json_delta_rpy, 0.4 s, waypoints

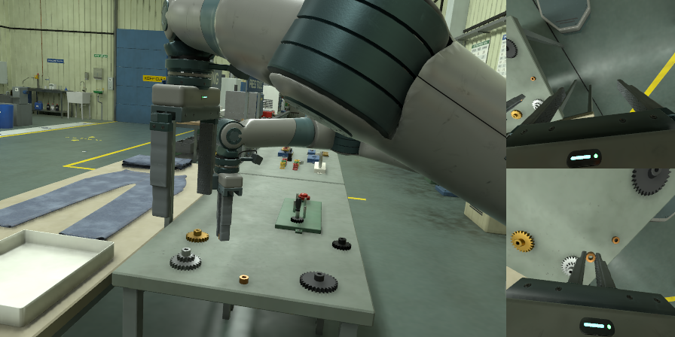R 742 -181 101, 0 0 -100, -62 79 0, 21. L 661 196 303, 0 0 -100, 0 100 0, 128. Base. Camera 391 726 471, 29 -94 -20, -95 -31 7

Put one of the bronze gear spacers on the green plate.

{"right": {"position": {"x": -4.0, "y": -0.1, "z": 64.6}, "grip": 0.00}, "left": {"position": {"x": 0.0, "y": 0.3, "z": -0.2}, "rotation": {"roll": 0.0, "pitch": -0.1, "yaw": 0.0}}, "base": {"forward": 0.2, "left": 0.3, "turn_left": 0.0}}
